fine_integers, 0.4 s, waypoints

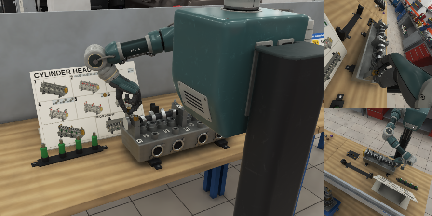R 503 54 176, 0 0 -100, -26 -97 0, 8, tips 14 36 124, 24 62 125, 6 56 125, -10 40 58, -21 40 53. Base. Camera -425 442 640, 79 -45 -42, -48 -88 3
50307,5366,17625,-31099,4086,6,794,1432,3608,12375,2396,6212,12519,620,5592,12502,-951,4048,5823,-2113,3961,5279,0,0,0

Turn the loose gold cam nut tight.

50774,5354,17635,-26356,16949,89,0,1764,4837,11969,2297,5696,12352,593,5113,12223,-1003,4133,5658,-2088,4000,5230,7,-16,-5
